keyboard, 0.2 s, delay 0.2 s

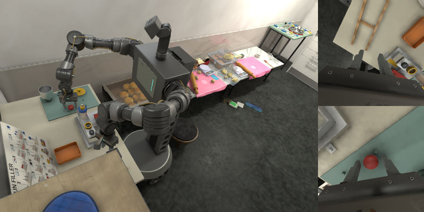R -449 1086 955, 1 100 0, -98 1 -22, 61. L -117 916 549, 0 100 0, -85 0 53, 41. Base. Camera 1118, 12 71 70, 99 -17 0

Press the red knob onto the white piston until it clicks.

R> f1 x40
